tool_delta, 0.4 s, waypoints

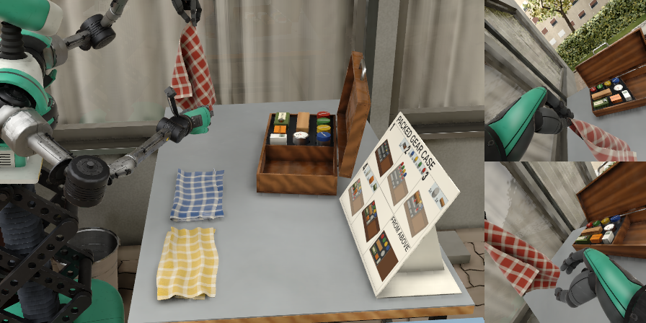R -175 709 1705, -30 28 91, 95 -1 31, 36, tips 15 22 124, 24 72 125, 6 73 125, -10 40 66, -21 39 60. L -170 474 1885, 30 95 6, -93 31 -19, 0, tips 13 -40 125, 24 -48 125, 6 -51 126, -10 -43 56, -22 -42 51. Base. Camera 1702, -1 46 89, 100 3 0

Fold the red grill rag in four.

R502502500501503500501t500499500i500500500m500500500r500500500l500501500 L499499494499500500500t503482494i497507497m499508496r500500500l500500500 B500500500
